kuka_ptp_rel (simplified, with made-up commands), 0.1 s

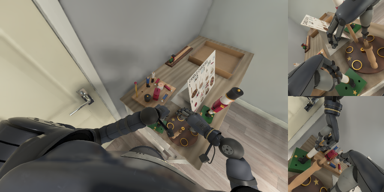R joints -25 29 -2 134 59 -48 -46, 366 -141 155, 39 26 -88, 49 75 44, 96, tips 15 -12 123, 21 106 124, 4 106 125, -13 107 122, -28 104 102. L joints 9 13 -53 128 -1 -90 28, 351 -18 135, 0 0 -100, -88 48 0, 0, tips 15 -39 124, 24 -53 124, 6 -50 122, -10 -40 62, -21 -40 56. Torso joints 797. Base. Head 17 56. Camera 117 21 696, 53 16 -83, 29 -96 0

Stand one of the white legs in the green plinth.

R: PTP_REL {A1 0.00, A2 -0.04, A3 -0.04, A4 0.04, A5 -0.11, A6 -0.02, A7 0.04}
L: PTP_REL {A1 -0.52, A2 -0.45, A3 0.04, A4 0.04, A5 -1.30, A6 -0.43, A7 1.19}
L: SET_index({index_x 0.1, index_y -1.2, index_z 0.1})
L: SET_little({little_x -0.3, little_y 0.0, little_z -1.6})
